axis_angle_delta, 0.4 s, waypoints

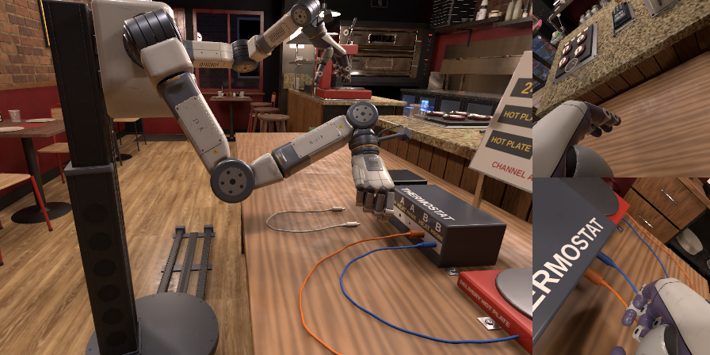R 483 -493 49, 1 0 -100, -28 -96 -1, 13, tips 17 27 106, 17 67 108, 7 43 74, -10 41 63, -21 39 57. L 623 -63 329, 0 0 -100, -100 0 0, 96, tips 15 12 123, 21 -106 124, 4 -106 125, -13 -107 122, -28 -104 102. Base. Camera 29 -988 347, 35 88 -32, 93 -36 2

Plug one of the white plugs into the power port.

right position: -2.1 6.2 -1.3; rotation: 0.02 0.12 0.99 4.3; gripper: 1.4; thumb: -0.1 0.0 0.0; index: 0.0 0.0 0.0; middle: 0.0 0.1 0.0; ring: 0.0 -0.1 0.3; little: 0.0 0.0 0.2
left position: -0.1 0.0 0.0; rotation: -0.38 -0.92 0.02 0.1
base: 0.0 0.0 0.0
